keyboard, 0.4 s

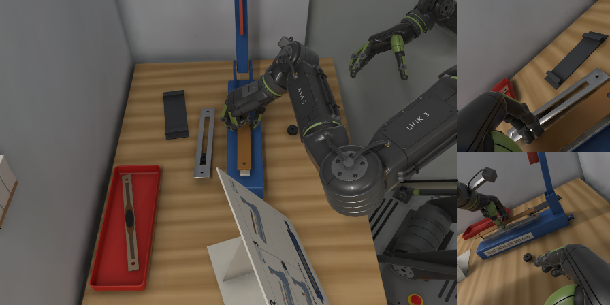R 331 707 809, -24 47 -85, -94 10 32, 96, tips 15 -12 123, 21 106 124, 4 106 125, -13 107 122, -28 104 102. L -3 743 687, -5 100 -3, 100 5 -5, 25, tips 15 -24 124, 24 -65 125, 6 -64 126, -10 -43 56, -22 -42 51. Base. Camera 839, -4 78 63, 100 5 0

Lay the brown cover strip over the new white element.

L> f5 w1 x15 thumb -1 1 1 middle 0 1 -1
